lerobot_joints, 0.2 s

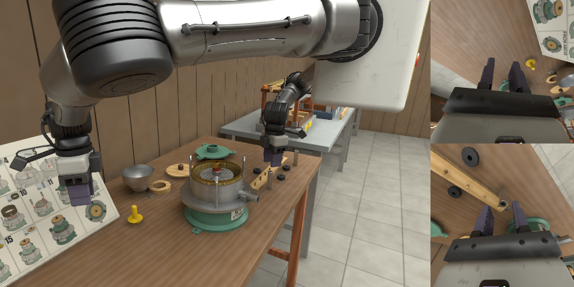R joints 52 34 -103 130 44 -86 49, 254 -99 112, 0 0 -100, -79 61 0, 37. L joints 83 71 -109 94 86 -64 71, 465 484 189, 0 0 -100, 73 -69 0, 30. Torso joints 435. Base. Camera -71 789 505, 50 -79 -34, -84 -54 1
{"right_j1.pos": 52.4, "right_j2.pos": 34.5, "right_j3.pos": -102.9, "right_j4.pos": 130.2, "right_j5.pos": 44.0, "right_j6.pos": -86.0, "right_j7.pos": 48.6, "right_grip.pos": 39, "left_j1.pos": 82.9, "left_j2.pos": 71.1, "left_j3.pos": -109.2, "left_j4.pos": 94.4, "left_j5.pos": 85.5, "left_j6.pos": -64.3, "left_j7.pos": 71.3, "left_grip.pos": 31, "t1.pos": 435.5, "forward.pos": 0.0, "left.pos": 0.0, "turn_left.pos": 0.0}

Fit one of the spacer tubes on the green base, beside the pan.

{"right_j1.pos": 51.5, "right_j2.pos": 34.4, "right_j3.pos": -103.3, "right_j4.pos": 129.1, "right_j5.pos": 42.9, "right_j6.pos": -85.1, "right_j7.pos": 48.2, "right_grip.pos": 39, "left_j1.pos": 82.9, "left_j2.pos": 71.1, "left_j3.pos": -109.2, "left_j4.pos": 94.5, "left_j5.pos": 85.5, "left_j6.pos": -64.3, "left_j7.pos": 71.4, "left_grip.pos": 31, "t1.pos": 435.4, "forward.pos": -0.1, "left.pos": 0.0, "turn_left.pos": 0.0}
